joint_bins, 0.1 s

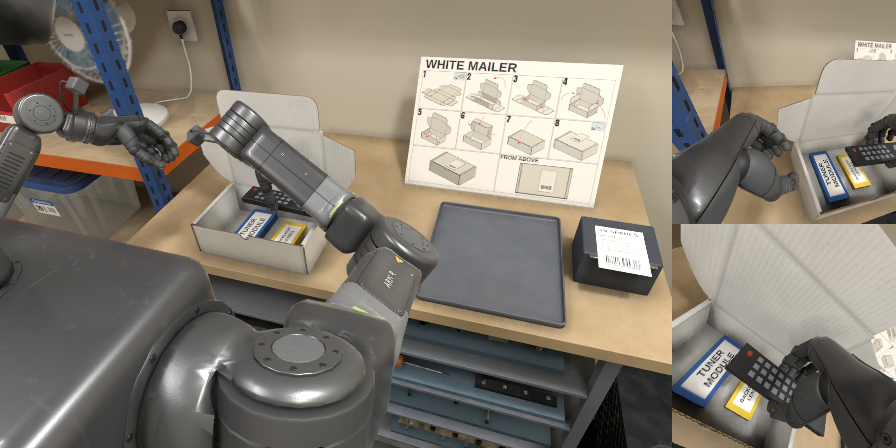R joints 66 2 -61 87 25 -100 62, 524 63 976, 0 -1 -100, 100 0 0, 39, tips 15 19 124, 21 73 125, 4 72 125, -13 71 122, -27 69 109. L joints 31 49 -2 101 77 -75 34, 511 303 1042, 4 -67 -74, -100 -6 0, 31, tips 15 -24 124, 21 -70 126, 4 -70 125, -13 -70 121, -28 -73 109. Torso joints 308. Base. Camera -103 -316 1470, 72 31 -62, 34 -94 -7

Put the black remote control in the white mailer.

134 122 117 114 133 138 135 64 128 128 128 128 128 128 128 128 128 128 128 128 128 128 128 128 128 128 128 128 128 128 81 128 128 128 128 128 128 128 128 128 128 128 128 128 128 128 128 128 128 128
